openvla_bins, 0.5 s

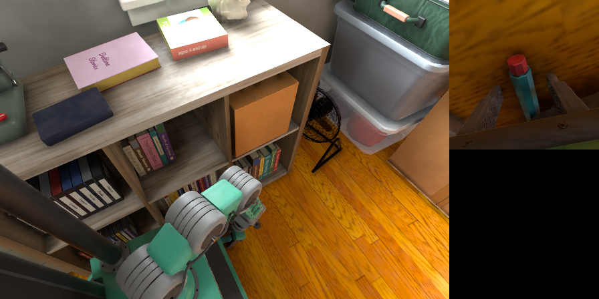R 11 422 1199, -34 63 70, 22 77 -59, 66. Camera 1245, -5 -59 -81

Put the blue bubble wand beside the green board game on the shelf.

126 132 133 128 128 128 61
